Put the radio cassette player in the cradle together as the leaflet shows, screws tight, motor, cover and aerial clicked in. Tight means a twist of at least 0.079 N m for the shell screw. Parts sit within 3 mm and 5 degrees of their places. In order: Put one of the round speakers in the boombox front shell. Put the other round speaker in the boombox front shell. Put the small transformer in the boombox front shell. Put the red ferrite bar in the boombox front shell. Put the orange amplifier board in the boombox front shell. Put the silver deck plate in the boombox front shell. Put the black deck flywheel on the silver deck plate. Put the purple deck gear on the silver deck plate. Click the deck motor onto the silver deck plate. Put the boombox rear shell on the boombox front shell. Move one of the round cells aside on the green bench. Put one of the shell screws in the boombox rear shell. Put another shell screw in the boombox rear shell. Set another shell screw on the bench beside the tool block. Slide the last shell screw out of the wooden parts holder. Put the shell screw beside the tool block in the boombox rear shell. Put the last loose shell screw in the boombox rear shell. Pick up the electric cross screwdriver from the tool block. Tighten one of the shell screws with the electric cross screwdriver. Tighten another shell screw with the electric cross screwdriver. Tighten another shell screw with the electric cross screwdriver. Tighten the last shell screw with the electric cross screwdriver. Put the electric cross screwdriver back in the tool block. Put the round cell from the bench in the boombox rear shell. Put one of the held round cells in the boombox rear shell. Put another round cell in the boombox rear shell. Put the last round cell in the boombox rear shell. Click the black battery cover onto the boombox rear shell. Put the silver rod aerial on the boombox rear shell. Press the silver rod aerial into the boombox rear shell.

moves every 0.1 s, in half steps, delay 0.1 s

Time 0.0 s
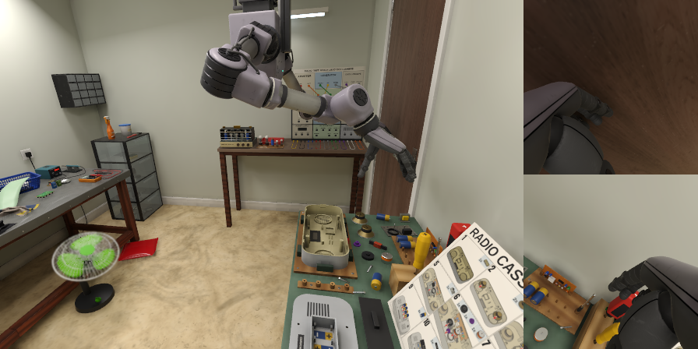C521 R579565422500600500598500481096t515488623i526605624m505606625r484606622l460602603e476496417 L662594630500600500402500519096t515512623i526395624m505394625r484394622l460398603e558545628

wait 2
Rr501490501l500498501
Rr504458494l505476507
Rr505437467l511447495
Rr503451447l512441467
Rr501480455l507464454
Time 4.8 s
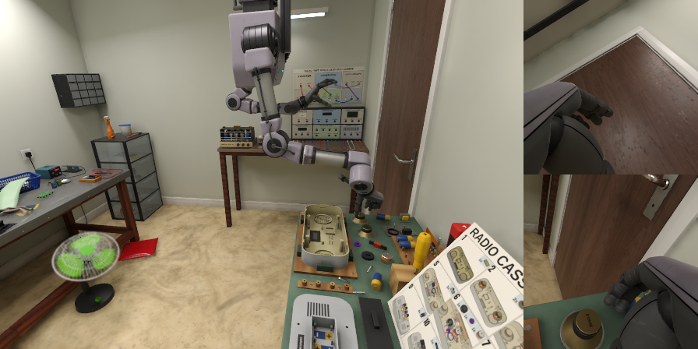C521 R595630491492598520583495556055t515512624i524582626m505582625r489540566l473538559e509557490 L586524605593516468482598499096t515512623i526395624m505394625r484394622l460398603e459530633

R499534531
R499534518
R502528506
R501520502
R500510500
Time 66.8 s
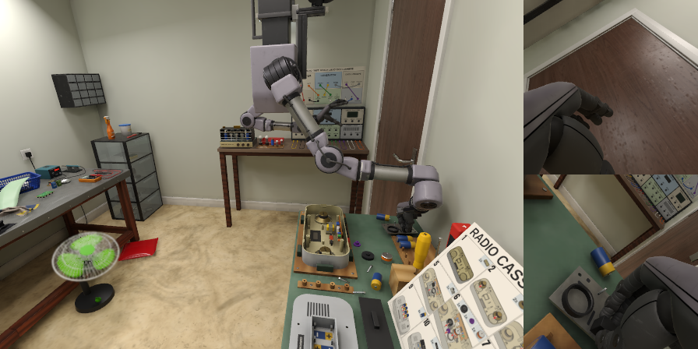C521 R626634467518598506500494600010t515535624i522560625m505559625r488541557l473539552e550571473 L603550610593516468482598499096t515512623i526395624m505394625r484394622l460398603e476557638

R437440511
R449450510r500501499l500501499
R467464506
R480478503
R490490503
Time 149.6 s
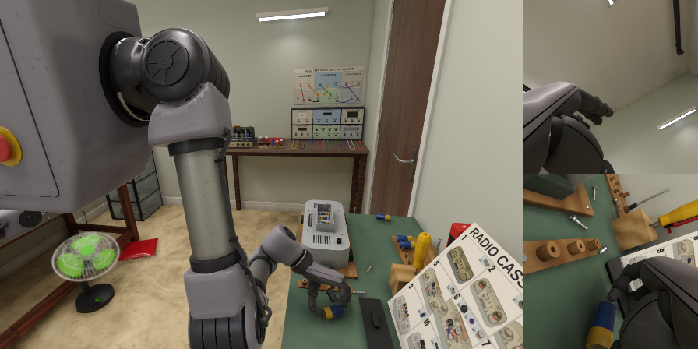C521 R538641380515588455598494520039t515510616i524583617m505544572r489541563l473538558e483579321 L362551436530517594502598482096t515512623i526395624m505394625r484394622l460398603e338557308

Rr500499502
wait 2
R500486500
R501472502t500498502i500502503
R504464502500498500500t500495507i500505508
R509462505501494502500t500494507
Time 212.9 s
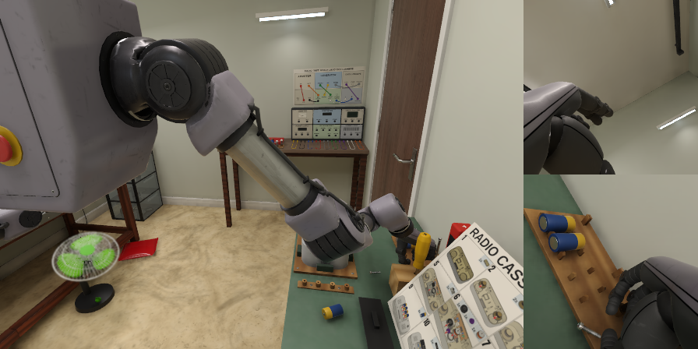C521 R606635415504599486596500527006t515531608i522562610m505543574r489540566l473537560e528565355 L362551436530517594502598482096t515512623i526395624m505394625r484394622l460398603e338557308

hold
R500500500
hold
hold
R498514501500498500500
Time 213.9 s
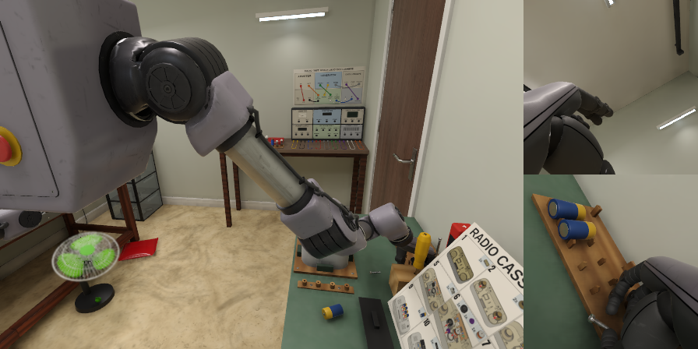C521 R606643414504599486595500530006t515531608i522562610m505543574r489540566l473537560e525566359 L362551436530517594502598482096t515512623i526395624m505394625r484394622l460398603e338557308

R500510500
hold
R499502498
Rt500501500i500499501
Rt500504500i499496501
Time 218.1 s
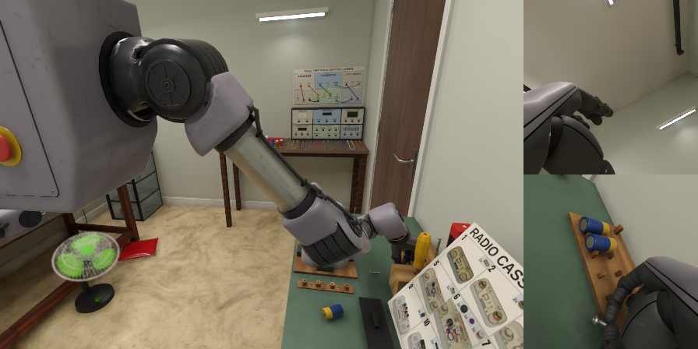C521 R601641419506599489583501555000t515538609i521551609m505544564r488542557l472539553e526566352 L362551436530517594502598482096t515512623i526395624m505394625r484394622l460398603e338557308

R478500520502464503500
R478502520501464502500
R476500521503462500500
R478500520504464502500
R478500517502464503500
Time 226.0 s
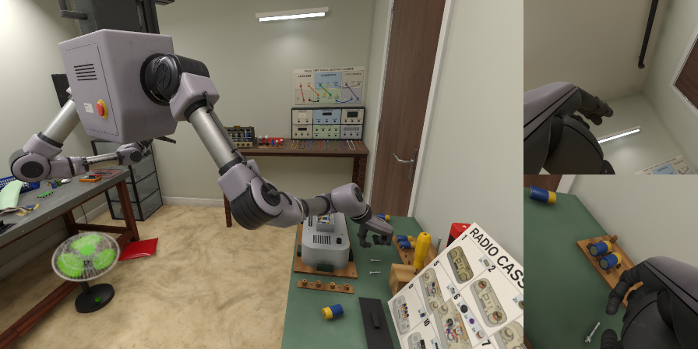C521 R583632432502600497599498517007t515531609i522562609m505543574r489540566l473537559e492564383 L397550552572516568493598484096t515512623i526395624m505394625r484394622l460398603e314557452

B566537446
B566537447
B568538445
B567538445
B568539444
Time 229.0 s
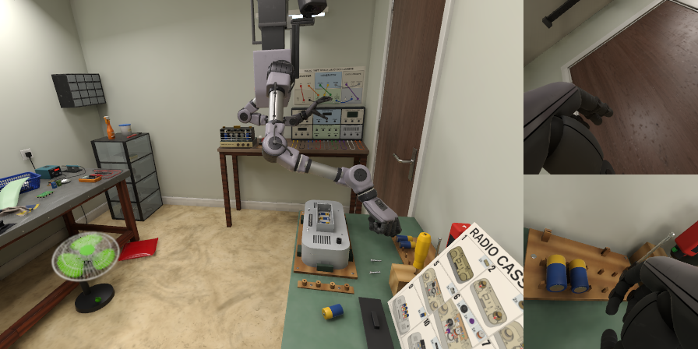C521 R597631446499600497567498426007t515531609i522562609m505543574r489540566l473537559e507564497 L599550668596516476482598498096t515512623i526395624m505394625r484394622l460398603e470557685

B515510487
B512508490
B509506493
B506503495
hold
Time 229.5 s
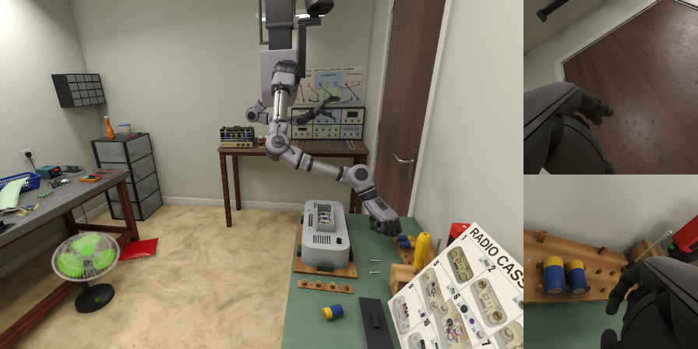C521 R597631446498600497564498423007t515531609i522562609m505543574r489540566l473537559e510564501 L609550668594516471482598498096t515512623i526395624m505394625r484394622l460398603e481557691

hold
hold
hold
hold
hold
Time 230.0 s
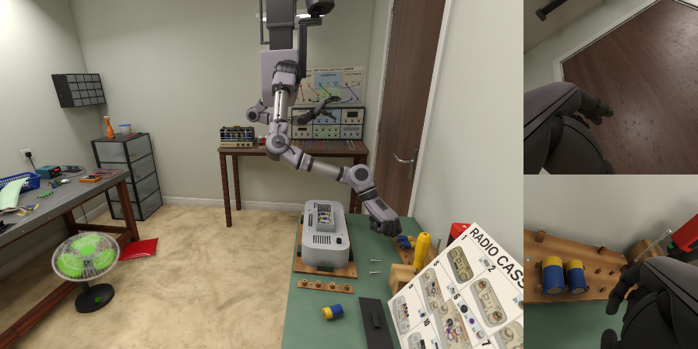C521 R597631446498600497563498423007t515531609i522562609m505543574r489540566l473537559e510564502 L610551668594517471482598498096t515512623i526395624m505394625r484394622l460398603e482557691

R499498498
R495490494500506500500
R489480483500512500500
R480462468502522499500
R470448452502530499500
R462450439502536499500
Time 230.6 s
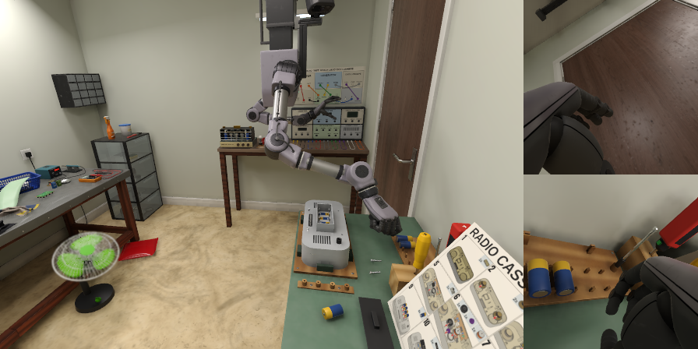C521 R595627443499600497556498417007t515531609i522562609m505543574r489540566l473537559e509560498 L610551668594517471482598498096t515512623i526395624m505394625r484394622l460398603e482557691

R459462433502538499500
R457494432502538499500
R457526432502538499500
R462554443502538499500
R470562455500536500500
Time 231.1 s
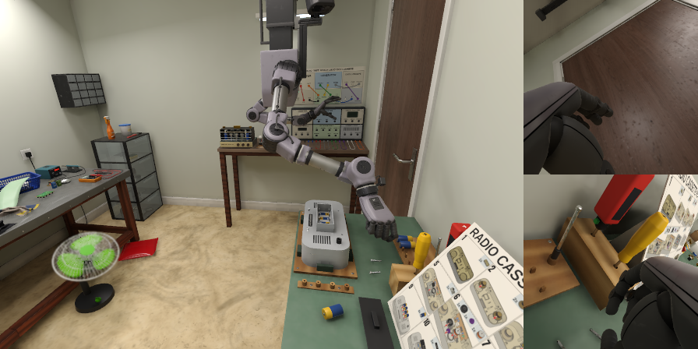C521 R583624424500600500522500402007t515531609i522562609m505543574r489540566l473537559e511555492 L610551668594517471482598498096t515512623i526395624m505394625r484394622l460398603e482557691

R478562466500530500500
R483554472500524500500
R488538482500516500500
R491524489497510500500
R496512495
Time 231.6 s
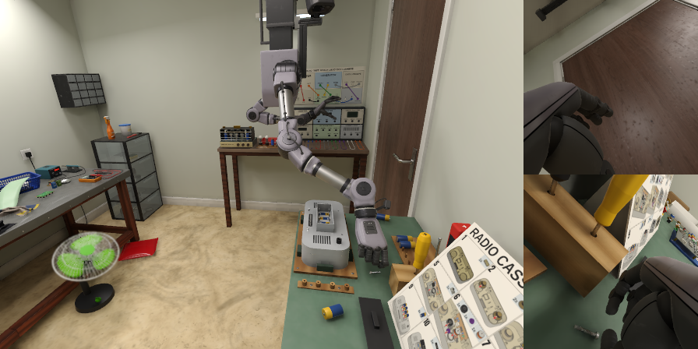C521 R578636417500600501500501400007t515531609i522562609m505543574r489540566l473537559e522561497 L610551668594517471482598498096t515512623i526395624m505394625r484394622l460398603e482557691

R500504500500502500500
hold
hold
hold
hold
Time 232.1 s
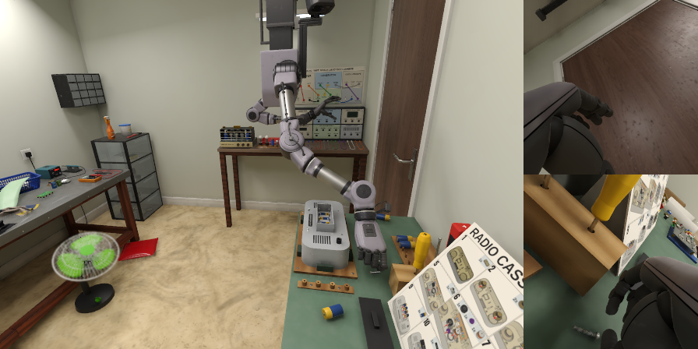C521 R577637416500600500498500400007t515531609i522562609m505543574r489540566l473537559e524562498 L610551668594517471482598498096t515512623i526395624m505394625r484394622l460398603e482557691

R501514502500502500500
R501528502498506501500
R501536504500508500500
R501534504500506500500
R500528500
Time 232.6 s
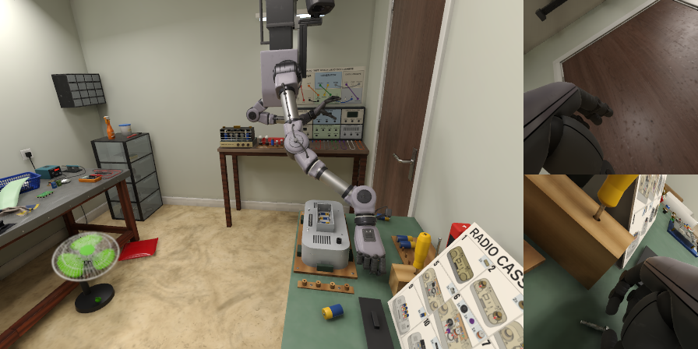C521 R577644416500600500494500400007t515531609i522562609m505543574r489540566l473537559e531564501 L610551668594517471482598498096t515512623i526395624m505394625r484394622l460398603e482557691

R501522502
hold
hold
Rt501501500i500499500
R500502500t500505500i499495500
hold
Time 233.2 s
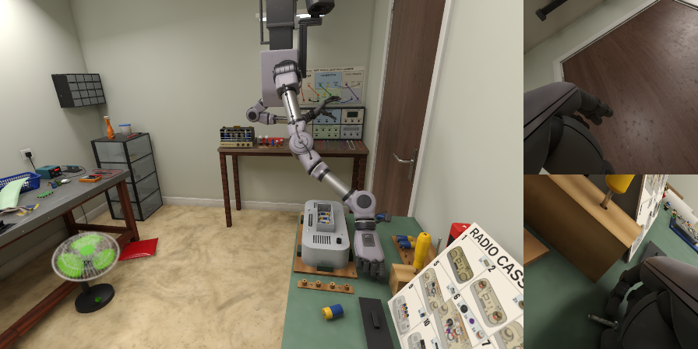C521 R577646417500600500494500400006t515532608i522561609m505543574r489540566l473537559e534564502 L610551668594517471482598498096t515512623i526395624m505394625r484394622l460398603e482557691

Ri500495500
Rt500502500i499495500
Rt500502500
Rt500503500i499496500
Rt500503500i500497500
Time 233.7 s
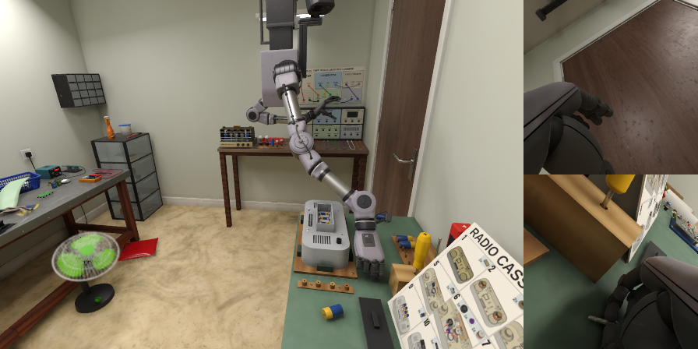C521 R578647416500600500494500400000t515537608i521553609m505543574r489540566l473537559e534564502 L610551668594517471482598498096t515512623i526395624m505394625r484394622l460398603e482557691

Rt500499500i500500501
R498502501t501501499i500498499m500500499r500500499l500500499
Rt501503499i500497498m500500497r500500497l500500497
hold
Rt501504499m500500497r500500497l500500497
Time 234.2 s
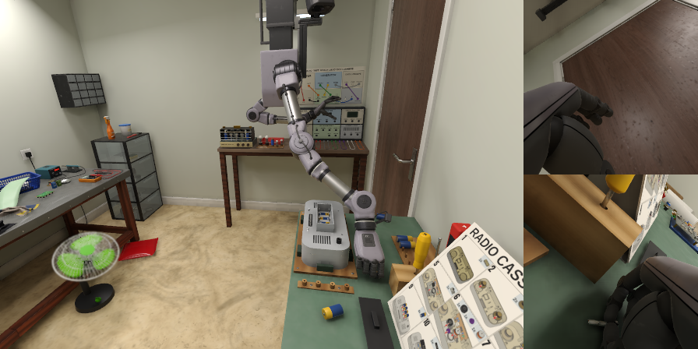C521 R577647416500600500494500400000t516538608i521551609m505543573r489540564l473537558e534564502 L610551668594517471482598498096t515512623i526395624m505394625r484394622l460398603e482557691

Ri500497499m500500497r500500497
Rm500500497l500500498
Rt500503499m500500497r500500497l500501498
hold
Ri500497498m500500497r500501498l500501498
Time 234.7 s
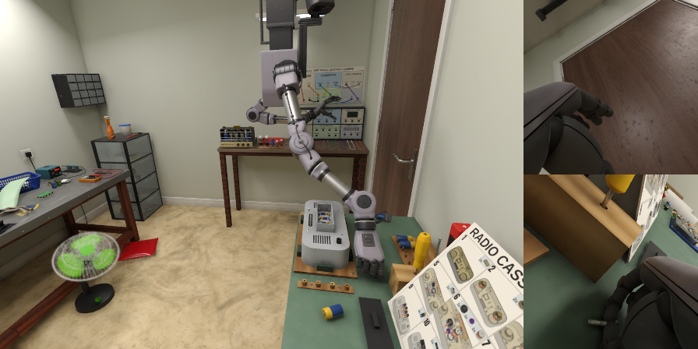C521 R578647416500600500494500400000t515539608i521551609m505543568r489540559l473538554e534564502 L610551668594517471482598498096t515512623i526395624m505394625r484394622l460398603e482557691

hold
hold
R500494500m500501499r500502499l500501499
R500488500
R498484501
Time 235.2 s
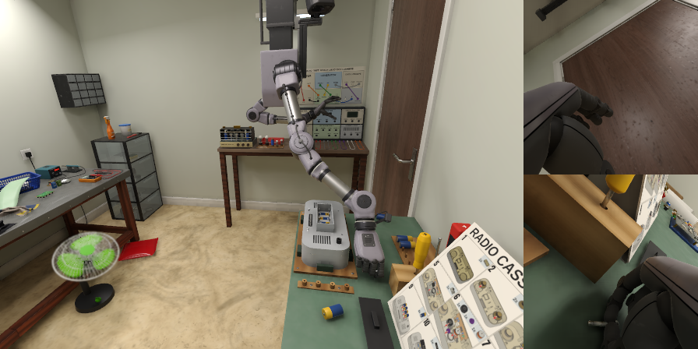C521 R578646417500600500494500400000t515539608i521551609m505544565r488542557l472539552e533564501 L610551668594517471482598498096t515512623i526395624m505394625r484394622l460398603e482557691

R498482501
R497484502498500504500
R497484505497500510500
R494478512495500519500
R489468519494500528500
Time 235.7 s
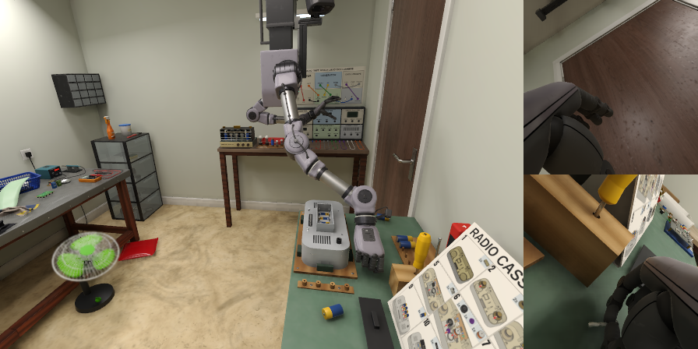C521 R576641418495600498494498400000t515539608i521551609m505544565r488543557l472540552e529564501 L610551668594517471482598498096t515512623i526395624m505394625r484394622l460398603e482557691

R486462521492498535500
R485460522491498537500
R484458525491498537500
R484458525491498537500
R483460526490500539500
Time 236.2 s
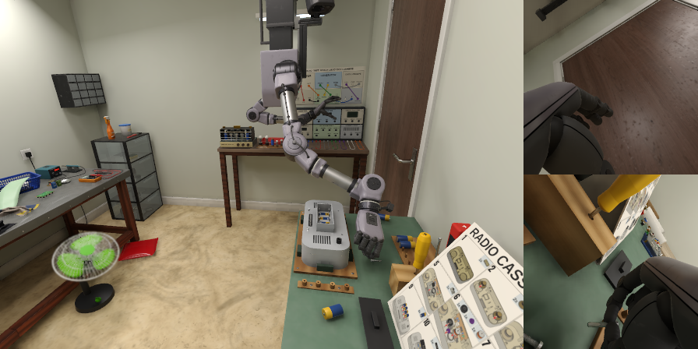C521 R572632423468594491497490401000t515539608i521551609m505544565r488543557l472540552e528566502 L610551668594516471482598498096t515512623i526395624m505394625r484394622l460398603e482557691

R484462525490500539500
R483462524491498537500
R483460524491498537500
R483460524490498539500
R483462524490500539500
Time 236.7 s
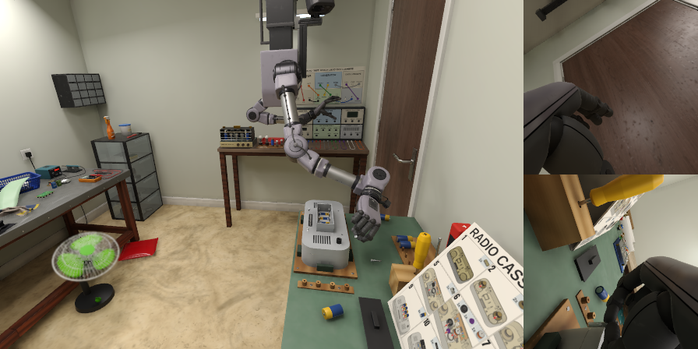C521 R566619429436574483504480402000t515539608i521551609m505544565r488543557l472540552e530569507 L610551668594517471482598498096t515512623i526395624m505394625r484394622l460398603e482557691

R481462525490500539500
R482464522491498537500
R481464525491498537500
R482466522492500535500
R485474517492500529500t502504498i500497499
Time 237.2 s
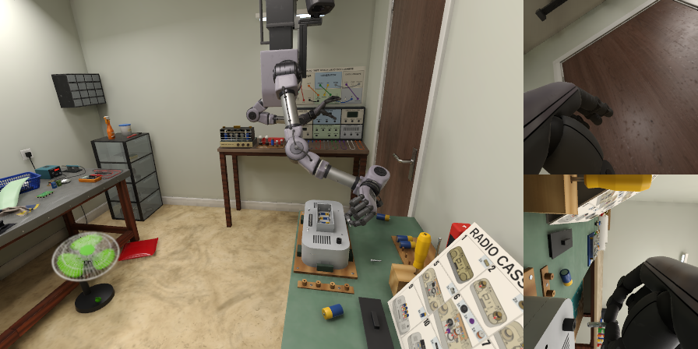C521 R560608436415547476513475404000t515539608i521551609m505544565r488543557l472540552e530572511 L610551668594517471482598498096t515512623i526395624m505394625r484394622l460398603e482557691

R489486512493500523500
R493500508496500514500
R497510505
R498510501
hold
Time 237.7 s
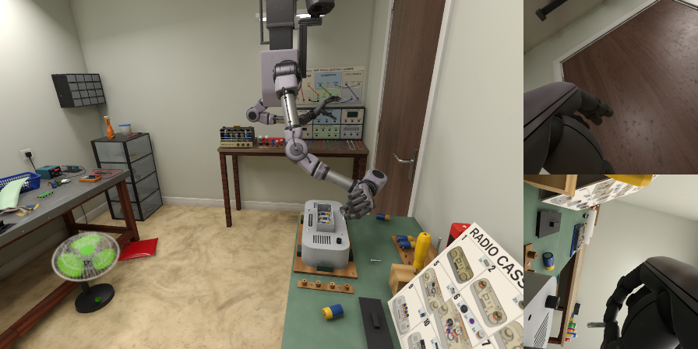C521 R558606438409533475517473405000t515539608i521551609m505544565r488543557l472540552e531573513 L610551668594517471482598498096t515512623i526395624m505394625r484394622l460398603e482557691

hold
hold
R500512500
R500524500498500501500
R500536503497500500500
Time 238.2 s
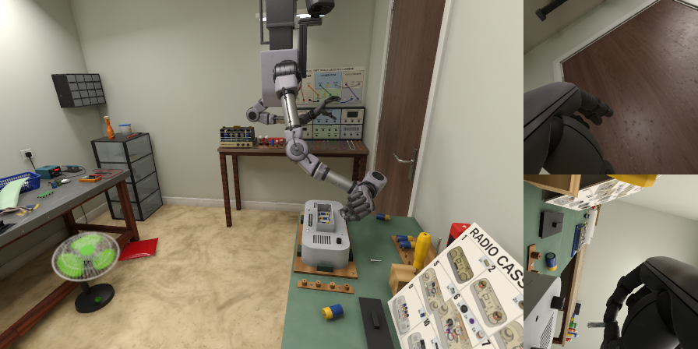C521 R558608438409534475517473405000t515539608i521551609m505544565r488543557l472540552e531573513 L610551668594517471482598498096t515512623i526395624m505394625r484394622l460398603e482557691

R498542501496502498500
R498540501496502498500
R500534500496500498500
R500524500
R500516500
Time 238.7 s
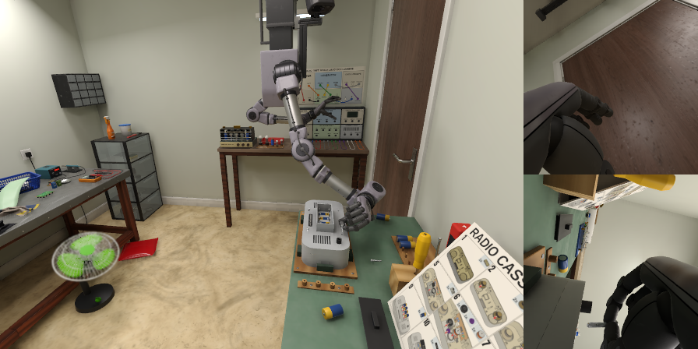C521 R558618438409533474515470406000t515539608i521551609m505544565r488543557l472540552e537574517 L610551668594517471482598498096t515512623i526395624m505394625r484394622l460398603e482557691

R500510500500500500500
R500506500
R499502498
hold
R496500498
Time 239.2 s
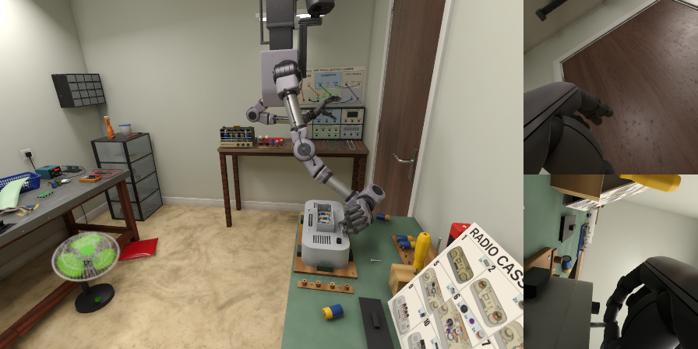C521 R558619438409533474516470406000t515539608i521551609m505544565r488543557l472540552e539574517 L610551668594517471482598498096t515512623i526395624m505394625r484394622l460398603e482557691

R496502498
hold
R499500498
R499500498
R500502500
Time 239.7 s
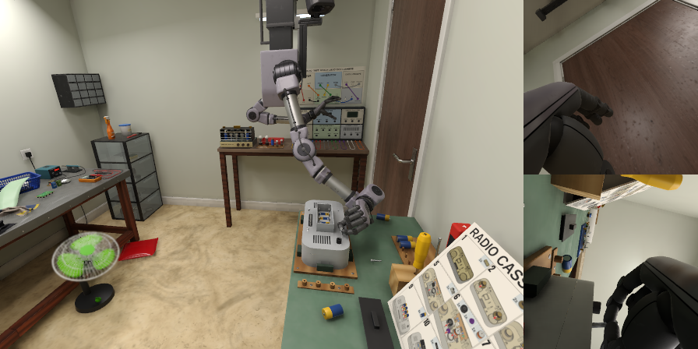C521 R557620438409533474515470406000t515539608i521551609m505544565r488543557l472540552e539574517 L610551668594517471482598498096t515512623i526395624m505394625r484394622l460398603e482557691

R502504503
R504504505
hold
hold
hold
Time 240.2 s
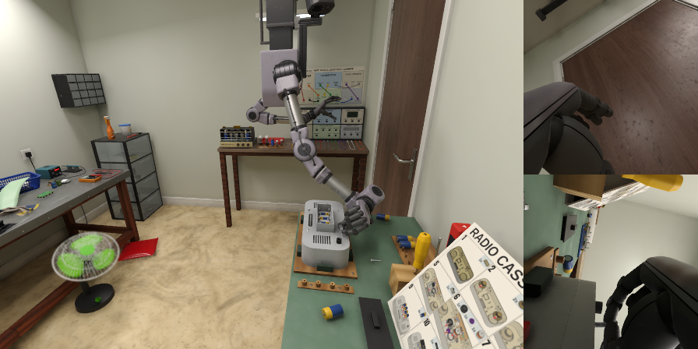C521 R557620438409533474516470406000t515539608i521551609m505544565r488543557l472540552e540574517 L610551668594517471482598498096t515512623i526395624m505394625r484394622l460398603e482557691

R501502502
R502504503
R504504505
R504502505
hold
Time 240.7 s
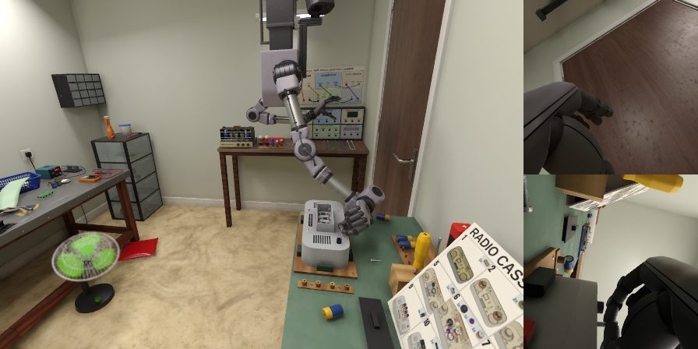C521 R558621439409533474516470406000t515539608i521551609m505544565r488543557l472540552e540574518 L610551668594517471482598498096t515512623i526395624m505394625r484394622l460398603e482557691

hold
hold
Rt500502499i500498499
Rt500501500i500499500
Rt500499500i500501500
hold
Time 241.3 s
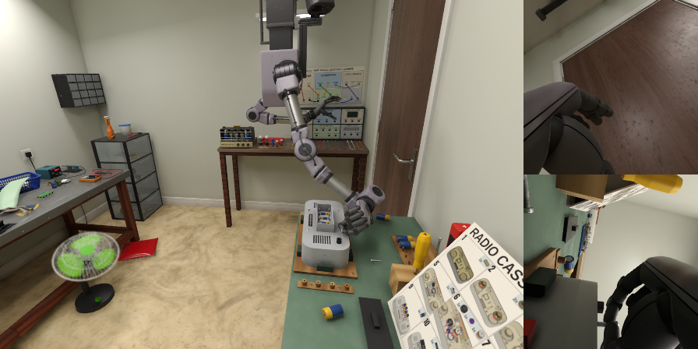C521 R558621439409533474516470406000t515539608i521551610m505544565r488543557l472540552e540574518 L610551668594517471482598498096t515512623i526395624m505394625r484394622l460398603e482557691

Rt500498500i500502500
Ri500502500
Rt500495500i500507500m500499503r500499503l500499503
Rt500495500i500507500m500500506r500499505l500499504
Rm500500506r500499505l500498505
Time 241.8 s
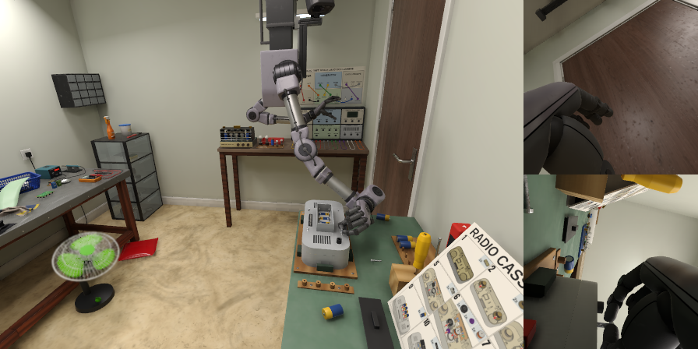C521 R558621439409533474516470406000t515536608i522555610m505544565r488542558l472539552e540574518 L610551668594517471482598498096t515512623i526395624m505394625r484394622l460398603e482557691

Rt500499500m500500506r500499505l500499504
Ri500501500r500499504l500499503
Rr500499503l500500502
Rm500500501
Rl500500501
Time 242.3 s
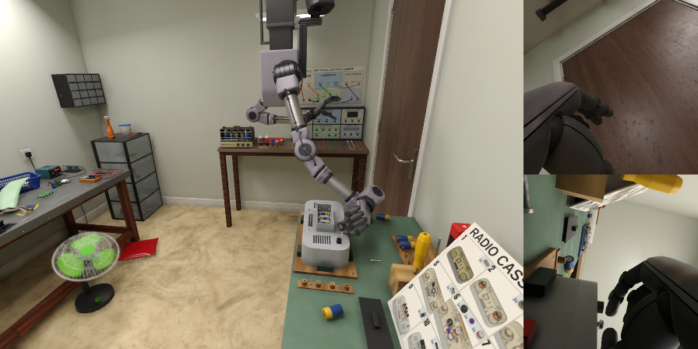C521 R558621439409533474516470406005t515532608i522560610m505543574r489540566l473537559e540574518 L610551668594517471482598498096t515512623i526395624m505394625r484394622l460398603e482557691

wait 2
R503488500
R507476502t500499500i500502500
R513474500501502494500
R520482497503502485500i500501500
R527494492504504476500
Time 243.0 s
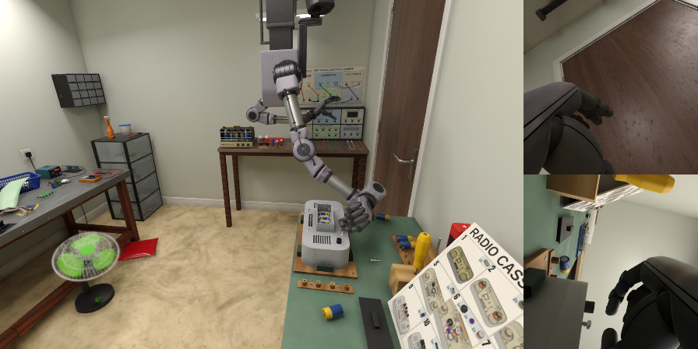C521 R560617439410536475514470406006t515532608i522562610m505543574r489540566l473537560e539574517 L610551668594517471482598498096t515512623i526395624m505394625r484394622l460398603e482557691

R530504489506504469500
R533506487507504464500
R530504486507504464500
R532502485507506464500
R533502487507504464500
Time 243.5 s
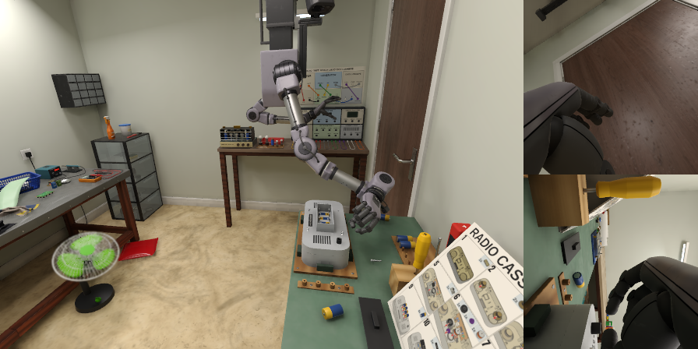C521 R568618437422560480503472404006t515532608i522562610m505543574r489540566l473537560e540572514 L610551668594517471482598498096t515512623i526395624m505394625r484394622l460398603e482557691

R534508485507504464500
R528518488507504464500
R523522490507504464500
R514522492507504464500
R511522494507506464500
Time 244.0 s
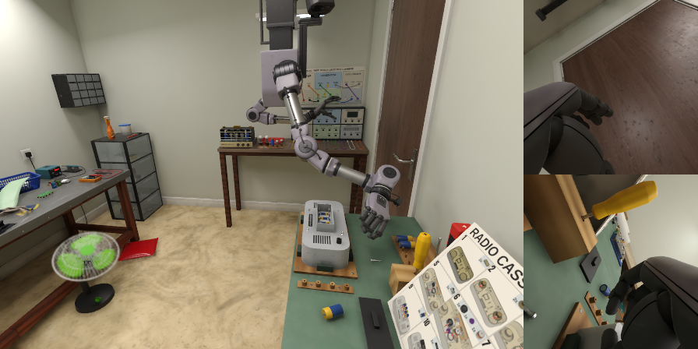C521 R576623434445583487491479403006t515532608i522562610m505543574r489540566l473537560e539570510 L610551668594517471482598498096t515512623i526395624m505394625r484394622l460398603e482557691

R511526494505506465500
R511528494505504465500
R509532493507504464500
R509532493508504465500
R509532493507504467500
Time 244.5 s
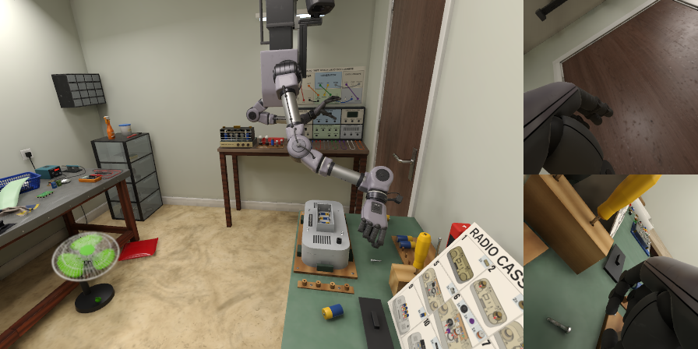C521 R581631432478597495480491402006t515532608i522562610m505543574r489540566l473537560e531568506 L610551668594517471482598498096t515512623i526395624m505394625r484394622l460398603e482557691

R509526495505504471500
R506522495504502476500
R505514496503502485500
R502510499503500490500
hold
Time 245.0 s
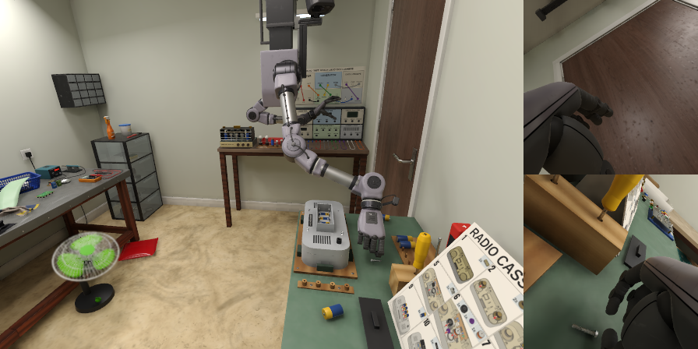C521 R583637431498600500476499403006t515532608i522562610m505543574r489540566l473537560e526567504 L610551668594517471482598498096t515512623i526395624m505394625r484394622l460398603e482557691

hold
hold
R502514499
R502528499500502500500
R501534502
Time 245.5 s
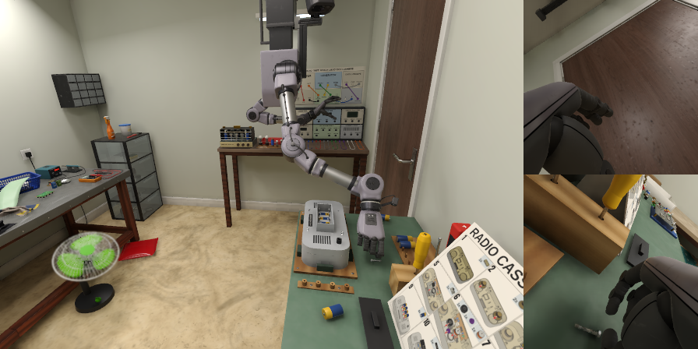C521 R583639431499600500477500403006t515532608i522562610m505543574r489540566l473537560e528568505 L610551668594517471482598498096t515512623i526395624m505394625r484394622l460398603e482557691

R500534500
R499528498
R500522500
hold
hold
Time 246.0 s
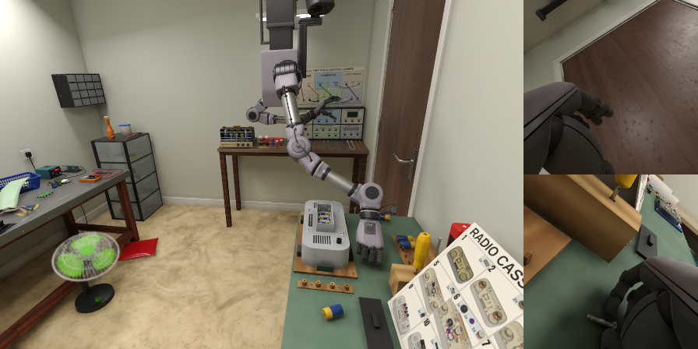C521 R584646431500600500476500403006t515532608i522562610m505543574r489540566l473537560e533569508 L610551668594517471482598498096t515512623i526395624m505394625r484394622l460398603e482557691

R498502501t501502500i500499500
Rt500505500i499495500
hold
Ri500495500
Rt500502500i499495500
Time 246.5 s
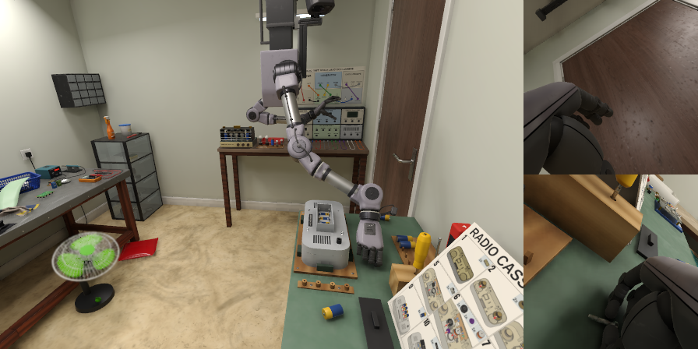C521 R584647431500600500476500403000t515536608i522556609m505543574r489540566l473537560e533569508 L610551668594517471482598498096t515512623i526395624m505394625r484394622l460398603e482557691

Rt500502500
Rt500503500i499496500
Rt500503500i500497500
Rt501500500i500499500
Rt501502499i500497498m500500497r500500498l500500498
